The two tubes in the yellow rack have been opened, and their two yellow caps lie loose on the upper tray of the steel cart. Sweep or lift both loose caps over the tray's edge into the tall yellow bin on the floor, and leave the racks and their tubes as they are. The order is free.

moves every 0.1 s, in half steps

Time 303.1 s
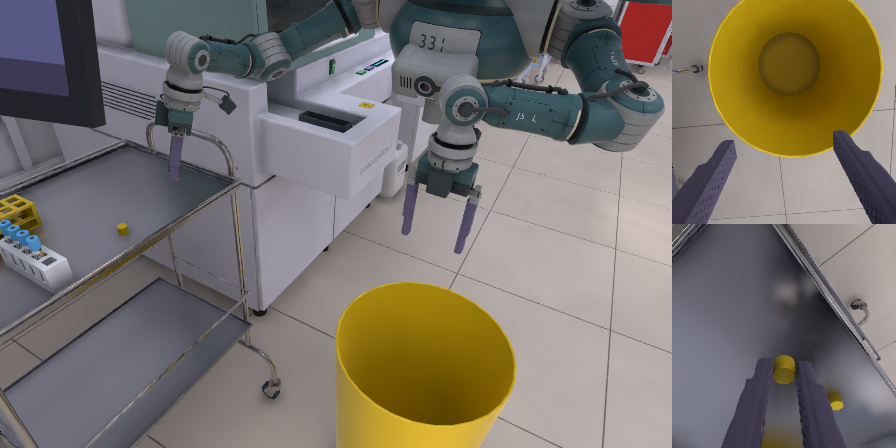C535 R424611442476597493529500404020e466566494 L544612400500600500587500451080e600555401

hold
R500500500
hold
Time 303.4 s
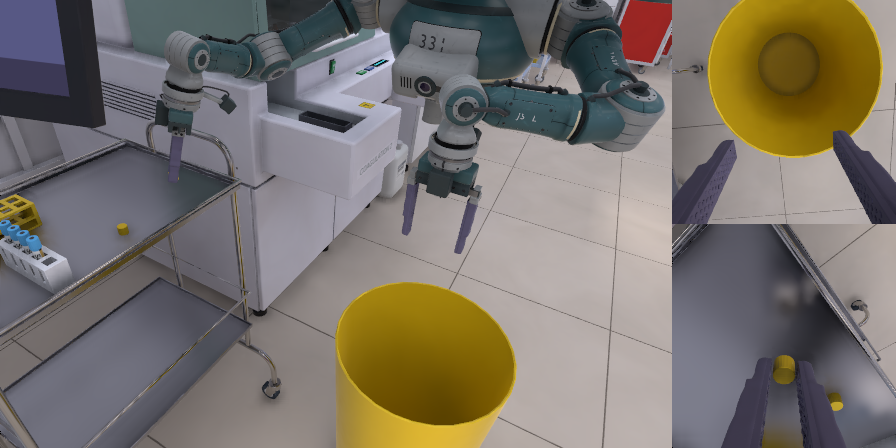C535 R424612442476597493530500404020e466566493 L544612400500600500587500451080e600555401

R509502492498496501500
R529508479497490504500
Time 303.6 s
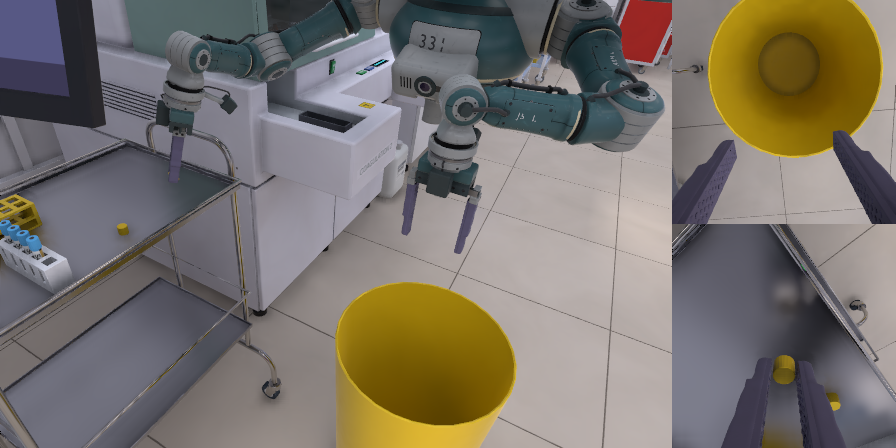C535 R425611442476597492530500405020e466566493 L544612400500600500587500451080e600555401

R556518464495482507500
R578526451494476510500
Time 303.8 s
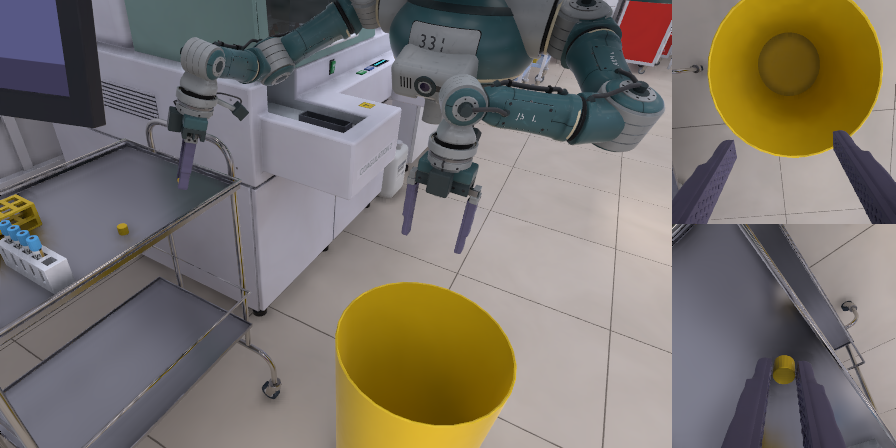C535 R432614437473596488538499407020e468568494 L544612400500600500587500451080e600555401

R590530444494472510500
R594534442494470510500
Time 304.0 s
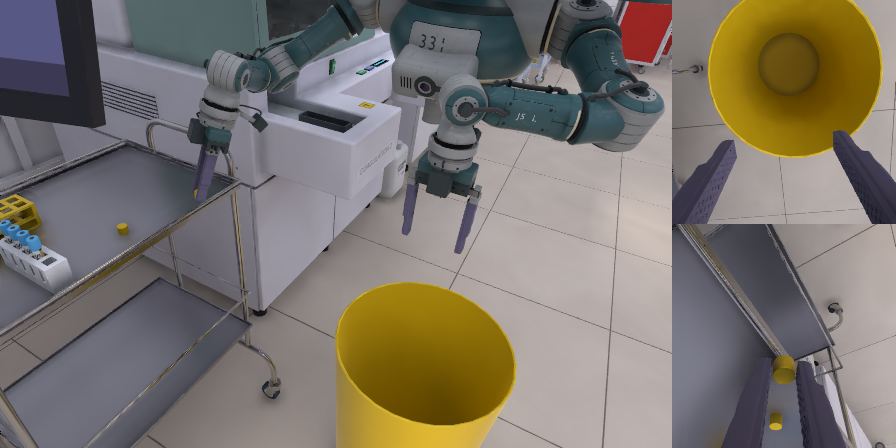C535 R441617431470594484547499412020e470572494 L544612400500600500587500451080e600555401

R595538444494468510500
R594542447493468508500
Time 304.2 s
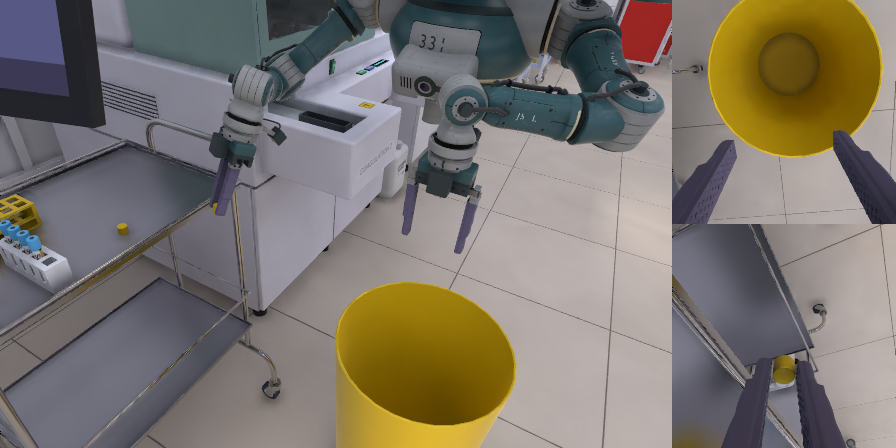C535 R448620427469593480554500416020e473576493 L544612400500600500587500451080e600555401

R594544451495468507500
R594546454494468506500e528524489
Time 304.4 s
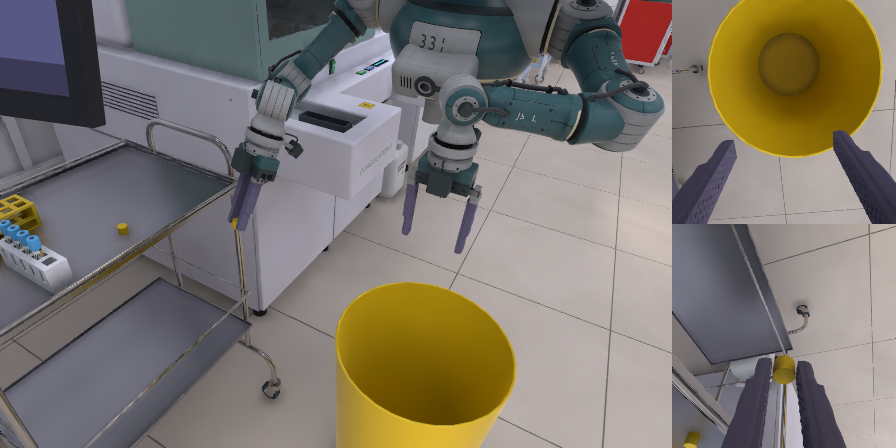C535 R460625421469591474565500424020e477579492 L544612400500600500587500451080e600555401

R595548456494466506500
R595552460495466503500
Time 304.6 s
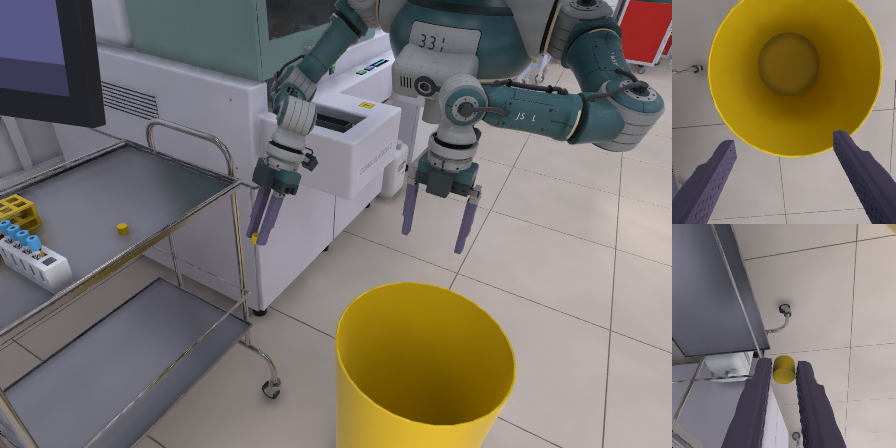C535 R468629418470590469572500430020e480582491 L544612400500600500587500451080e600554401

R596556467495466503500
R595558469495464503500
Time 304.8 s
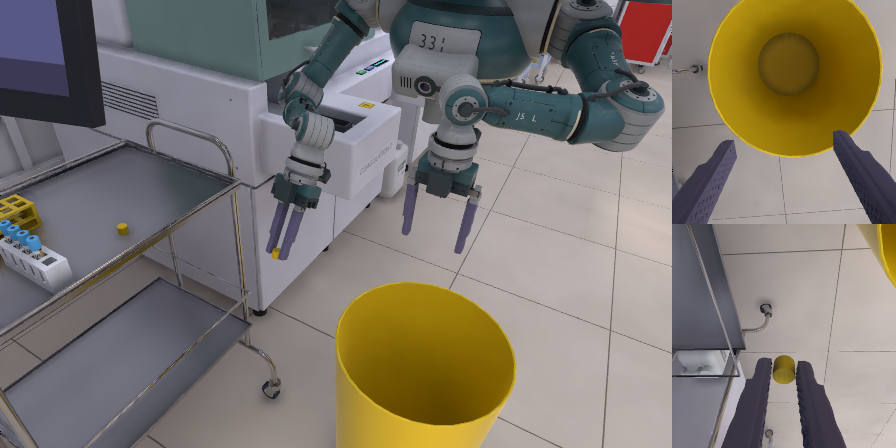C535 R480636413474589463581500442020e483584490 L544612400500600500587500451080e600555401

R595560474497464502500
R596560478498466501500
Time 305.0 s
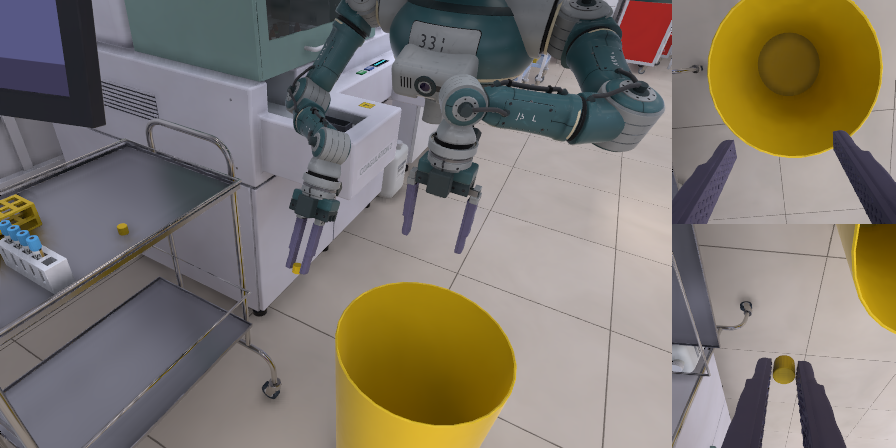C535 R490642411478589460588500453020e487587489 L544612400500600500587500451080e600555401

R596562483498466501500
R596564487498464501500
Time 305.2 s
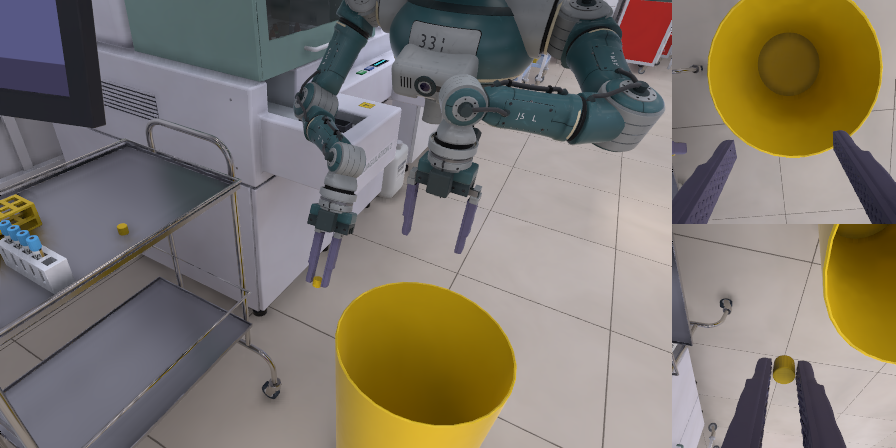C535 R499649409483589457593501464020e492589488 L544612400500600500587500451080e600555401

R596566492499464498500
R597566496501464497500
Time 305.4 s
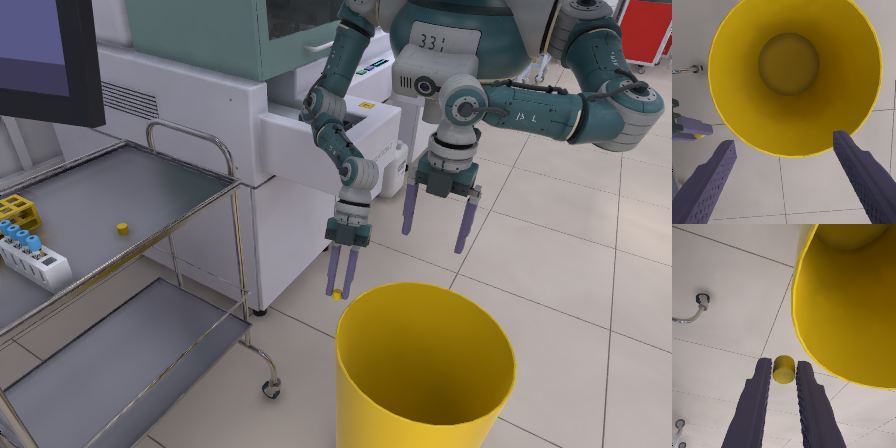C535 R509656408489589455597500476020e496590486 L544612400500600500587500451080e600555401

R595564501502466499500
R597564505502466499500
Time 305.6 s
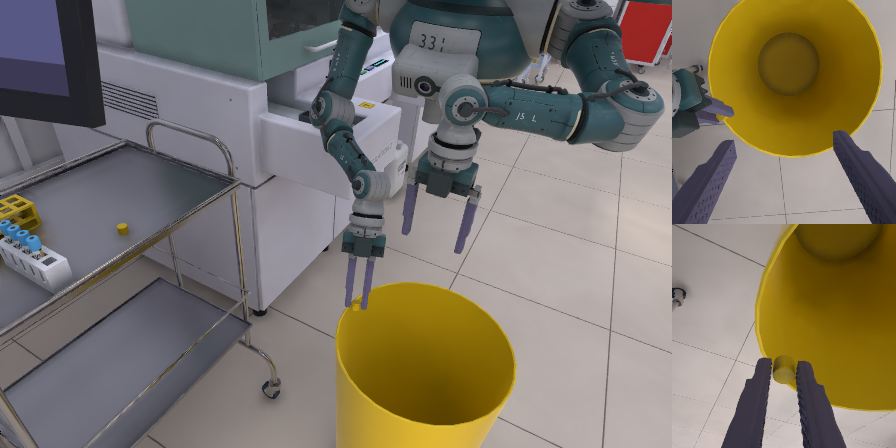C535 R519662408494589455599500488020e501592485 L544612400500600500587500451080e600555401

R592562508502468499500
R580556512504472500500
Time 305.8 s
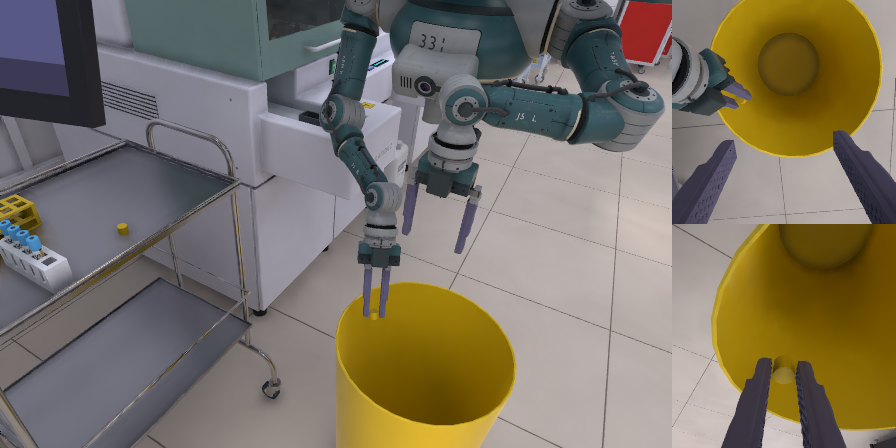C535 R528669409499589455600500499020e506592483 L545612400500600500587500451080e600555401

R567546513504476500500
R553534512504482500500
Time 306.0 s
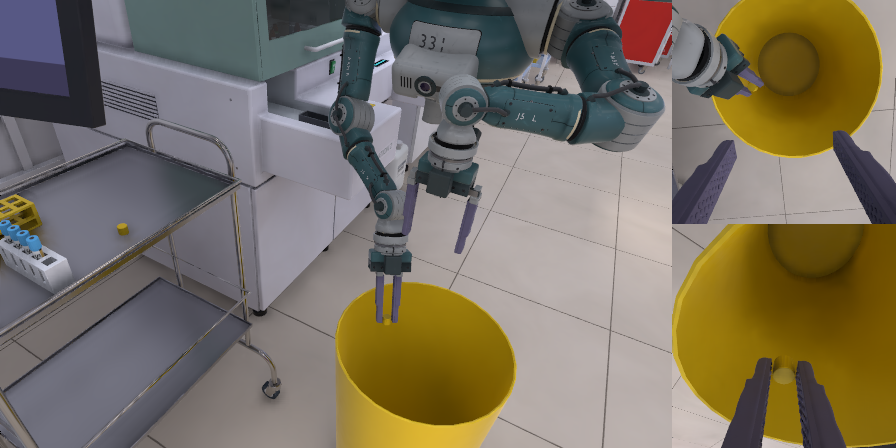C535 R535673410503590456600500507020e511592481 L545612400500600500587500451080e600555401

R534522508502488499526
R521514504502494499500
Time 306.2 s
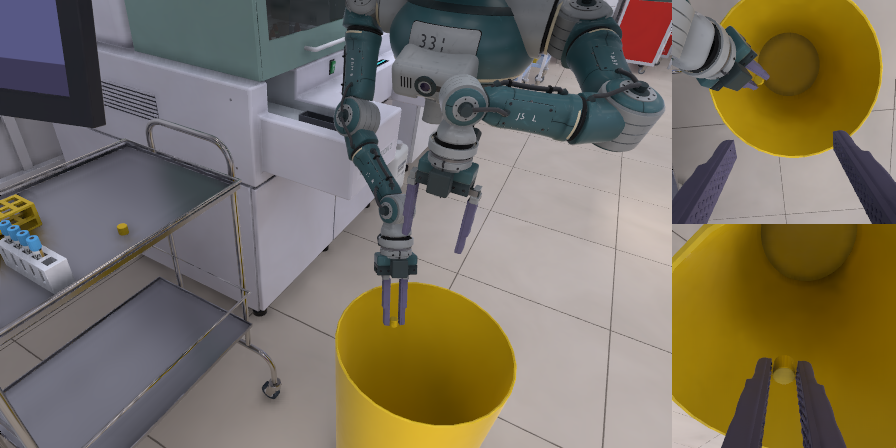C535 R538675411504590457600500510020e514592480 L545612400500600500587500451080e600555401

R510506501500496500500
hold
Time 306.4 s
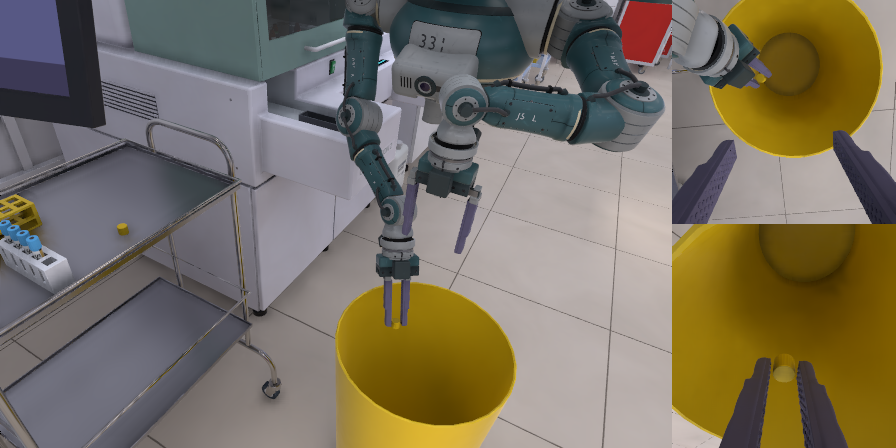C535 R539676411505590457599500511022e515592479 L544612400500600500587500451080e600555401

R500500500
hold
